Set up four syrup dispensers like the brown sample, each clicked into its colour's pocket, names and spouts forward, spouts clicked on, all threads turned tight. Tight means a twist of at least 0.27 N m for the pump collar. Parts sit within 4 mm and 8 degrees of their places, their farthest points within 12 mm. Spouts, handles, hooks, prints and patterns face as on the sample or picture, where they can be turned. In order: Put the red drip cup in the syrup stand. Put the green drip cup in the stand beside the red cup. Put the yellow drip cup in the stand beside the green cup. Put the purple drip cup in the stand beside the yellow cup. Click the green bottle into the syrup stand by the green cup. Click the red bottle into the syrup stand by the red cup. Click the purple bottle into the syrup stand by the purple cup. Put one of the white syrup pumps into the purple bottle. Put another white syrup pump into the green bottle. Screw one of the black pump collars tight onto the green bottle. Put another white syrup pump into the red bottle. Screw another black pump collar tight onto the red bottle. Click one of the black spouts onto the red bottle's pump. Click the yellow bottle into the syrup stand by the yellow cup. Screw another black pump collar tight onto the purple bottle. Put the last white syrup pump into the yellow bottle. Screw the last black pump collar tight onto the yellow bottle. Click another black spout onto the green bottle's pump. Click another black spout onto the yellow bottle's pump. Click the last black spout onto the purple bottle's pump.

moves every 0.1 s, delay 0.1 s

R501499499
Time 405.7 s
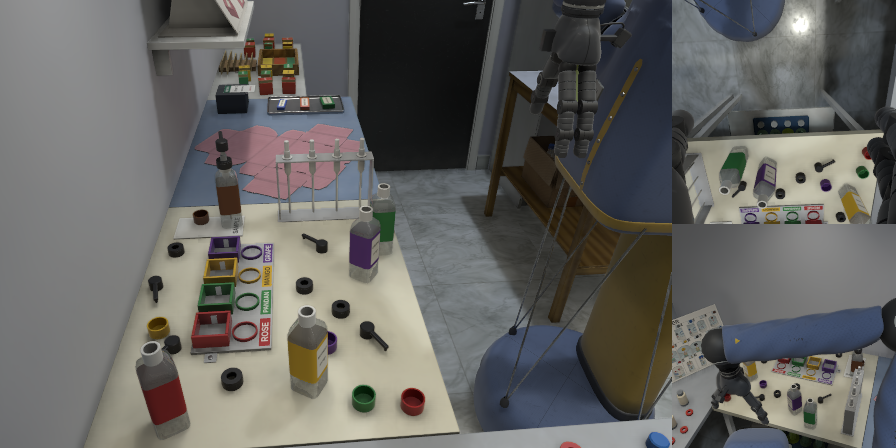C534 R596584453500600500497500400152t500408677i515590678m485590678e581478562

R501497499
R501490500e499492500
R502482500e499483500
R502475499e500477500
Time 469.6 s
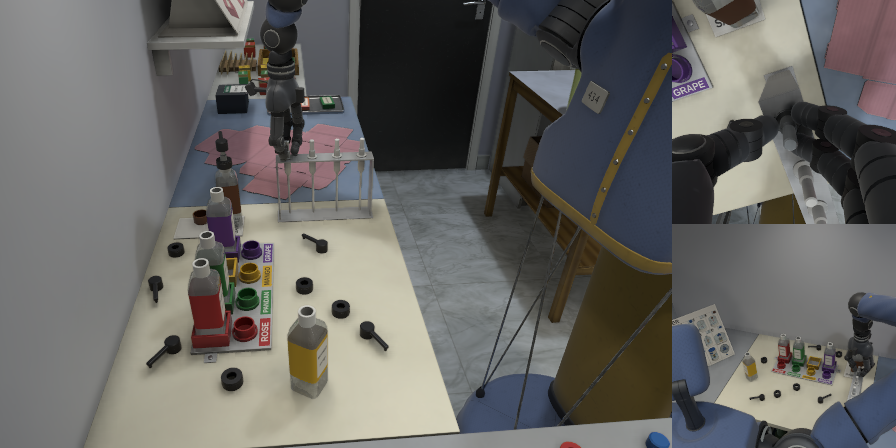C534 R473628524500600503529497596007t500485677i515514679m485513679e531507606

Rt500505500i500494499m500494499
Rt500500499i500497500m500499500
Rt500503498i500498499m500498499
R502497500
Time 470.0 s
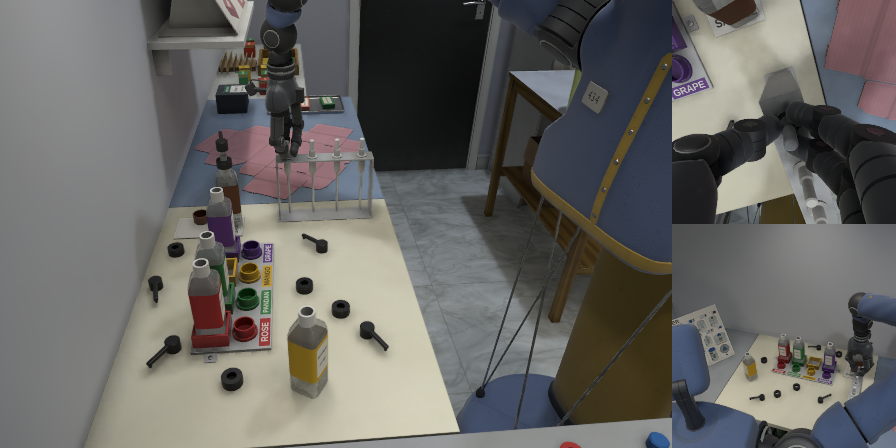C534 R473629524500600503529497596002t500486676i515511678m485511678e531507606

R502490499i500498499m500497499
R501480499
R501468499e508488501
R501458499e510483500
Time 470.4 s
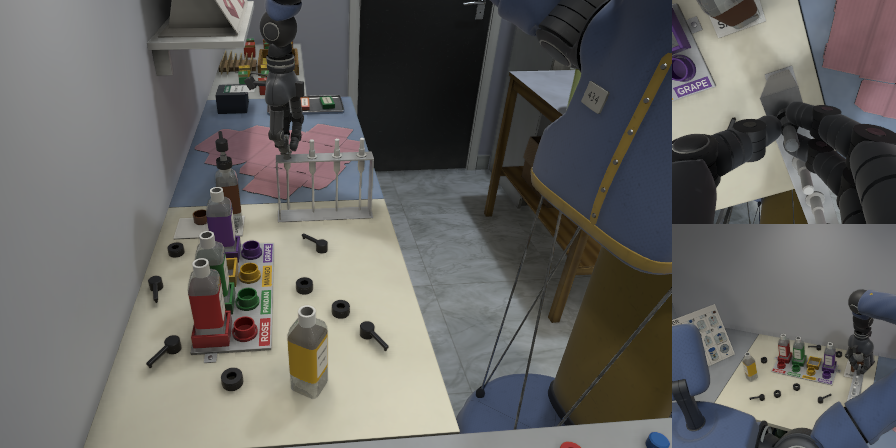C534 R473622524500600503529497596002t500487676i515511678m485511678e533504606

R501445498e513478500
R501436498e514475498
R500431498e514473495
R497433494e510472489
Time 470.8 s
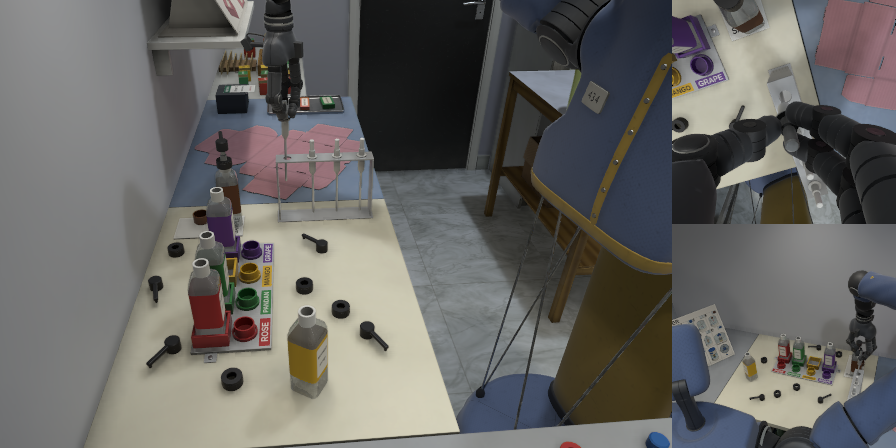C534 R473597524500600503529497596002t500487676i515511678m485510678e540493606

R486444480e498471474
R474457465e484473458
R465471453e475478446
R462480448e472484443
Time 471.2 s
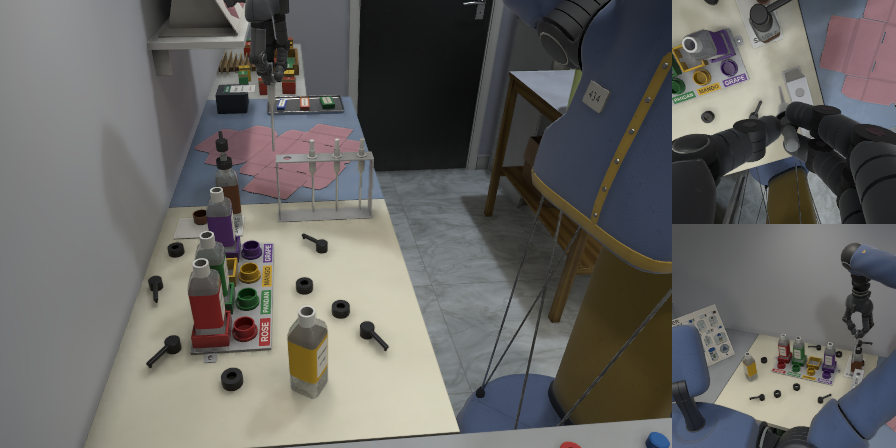C534 R463578511500600503529497596001t500487676i515511678m485510678e535481590

R461486448e472489442
R461488448e473493441
R463498450e473501444
R466507453e474506447
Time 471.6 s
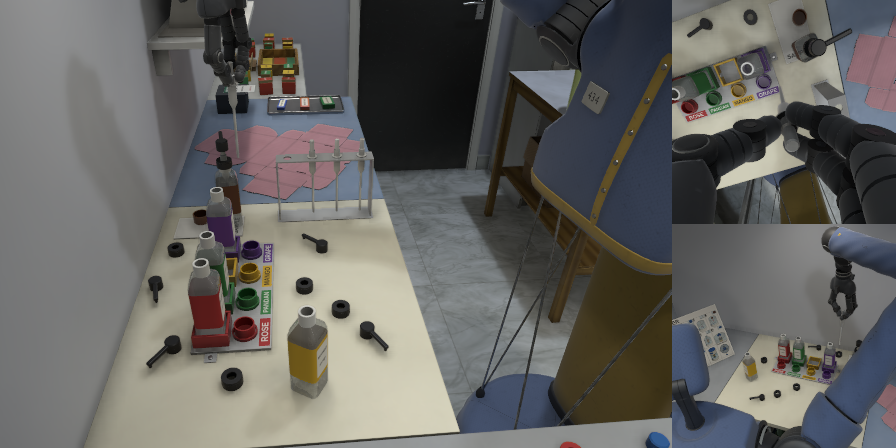C534 R447575490501600503529496596001t500487676i515511678m485510678e523477564

R475516465e482505461
R486519480e491502476
R495512493e497501491
hold
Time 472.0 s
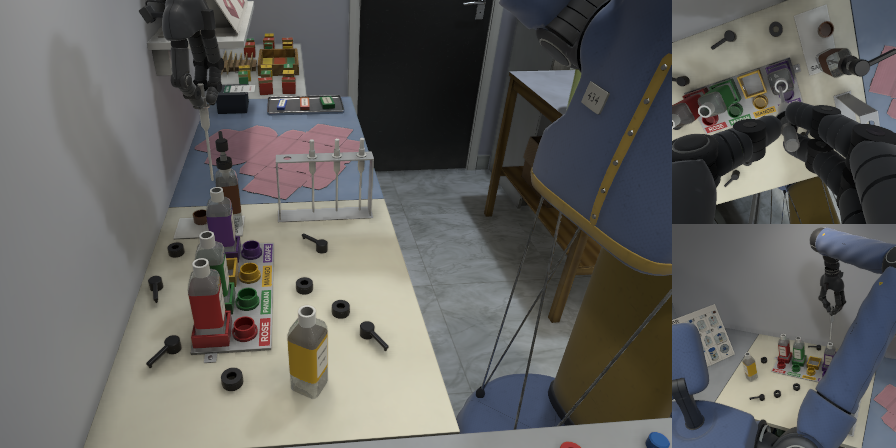C534 R439582480501600504529496596001t500487676i515511678m485510678e519478552

hold
hold
hold
R501499498
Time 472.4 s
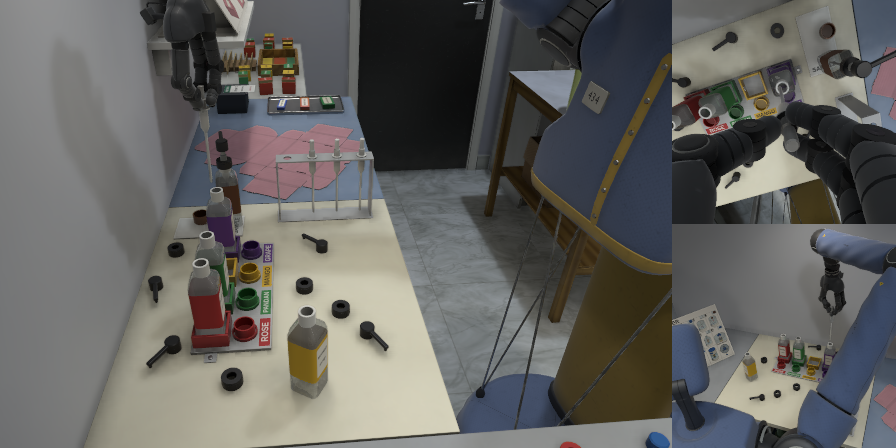C534 R439582480500600503529497596001t500487676i515511678m485510678e519478552

R502505498
R504516497501500500500
R504529498502500499500
R503539498503500498500
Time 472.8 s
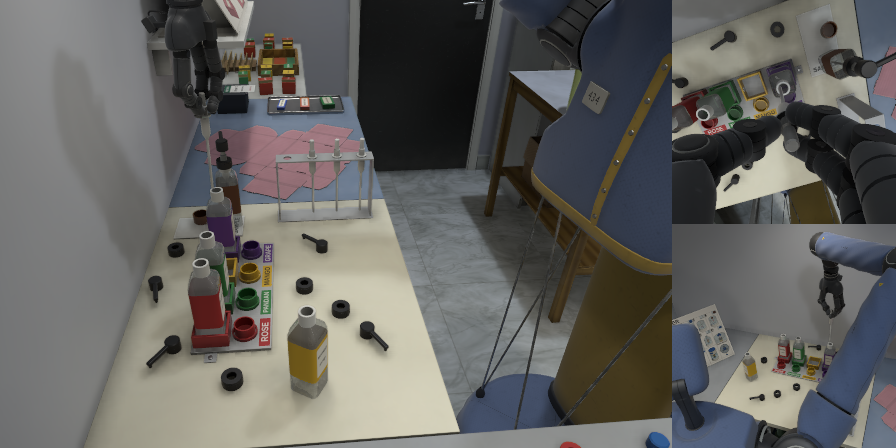C534 R439588479501600504529495596001t500487676i515511678m485510678e516481552

R501545498
R501547499
R502541500e487522500
R503533500
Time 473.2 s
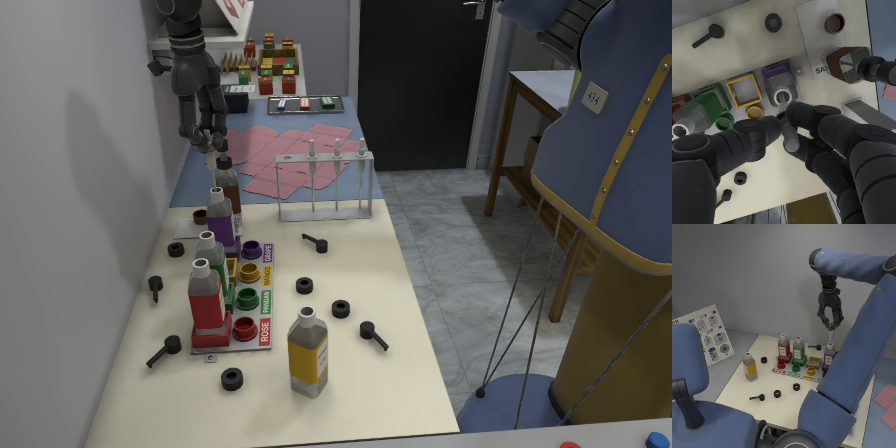C534 R439608479503600506529493596001t500487676i515511678m485510678e510490551

R503525499
R502521499
R501520499
R501521499
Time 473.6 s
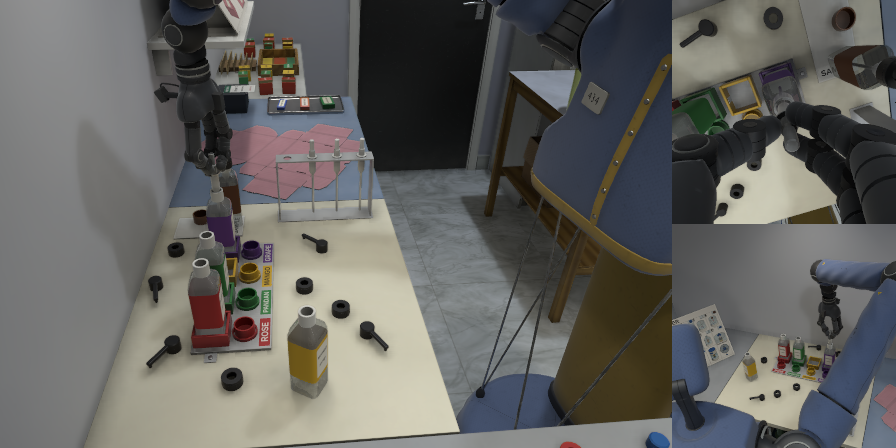C534 R439618479503600506529493596001t500487676i515511678m485510678e508495551

R502519499
R502517500
R502511500e493515501
Re494512500
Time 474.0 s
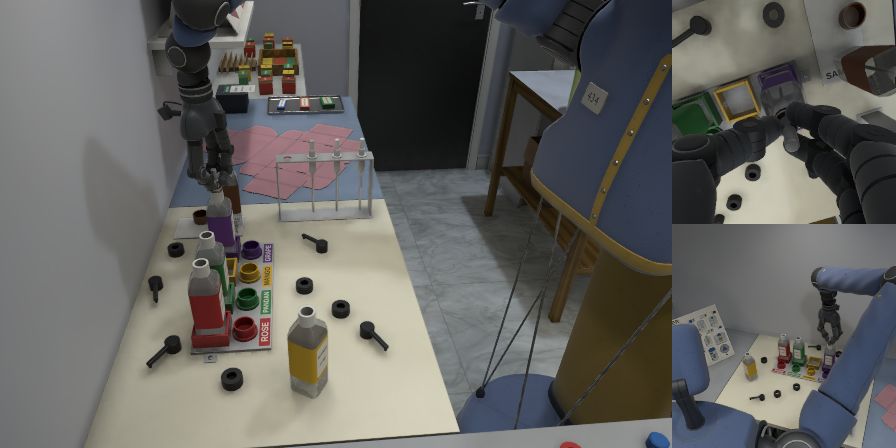C534 R439626479503600506528493596001t500487676i515511678m485510678e505500552

R501500499
hold
hold
R501499500501500500500t500502499i500499499m500499499
